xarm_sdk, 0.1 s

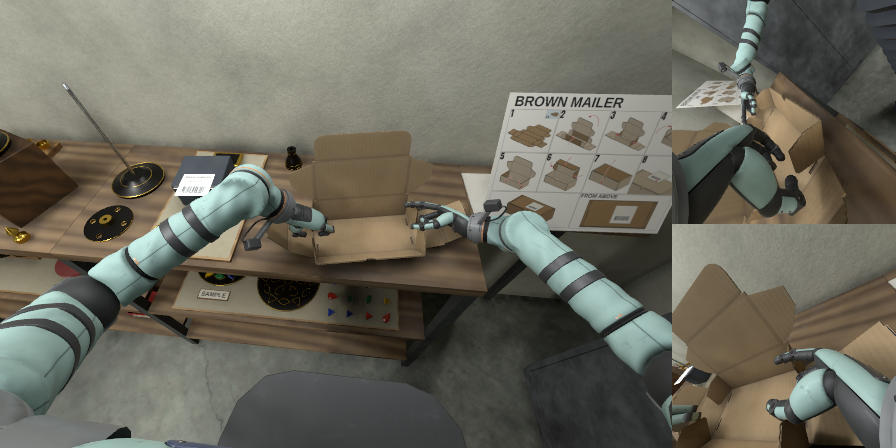R 501 -123 60, -22 95 -21, 91 13 -38, 20, tips 13 27 104, 37 82 104, 6 37 58. L 451 100 51, 22 3 -98, -14 99 0, 14, tips 15 -21 90, 14 -57 92, 5 -37 62. Base. Head 6 50. Camera 101 8 578, 59 7 -81, 10 -99 -1
right.set_servo_cartesian([501.2, -122.7, 59.6, -118.6, -64.0, 39.3])
right.set_gripper_position(214)
right.move_thumb(12.6, 26.7, 104.3)
right.move_index(36.9, 82.3, 104.0)
right.move_middle(5.5, 37.0, 57.8)
left.set_servo_cartesian([451.0, 99.5, 51.5, -180.0, 12.8, -171.8])
left.set_gripper_position(142)
left.move_thumb(14.5, -21.0, 90.3)
left.move_index(14.1, -57.4, 92.0)
left.move_middle(5.4, -36.7, 62.3)
base.move(0.0, 0.0, 0.0)
head.move(6.0, 50.0)

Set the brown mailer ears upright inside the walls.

right.set_servo_cartesian([501.0, -122.5, 57.7, -118.1, -63.6, 38.9])
right.set_gripper_position(232)
right.move_thumb(12.7, 26.8, 104.3)
right.move_index(37.9, 86.3, 103.0)
right.move_middle(5.5, 36.9, 57.5)
left.set_servo_cartesian([438.7, 97.9, 49.9, -180.1, 11.2, -171.8])
left.set_gripper_position(146)
left.move_thumb(14.6, -20.9, 90.3)
left.move_index(13.8, -57.4, 91.9)
left.move_middle(5.4, -36.2, 62.1)
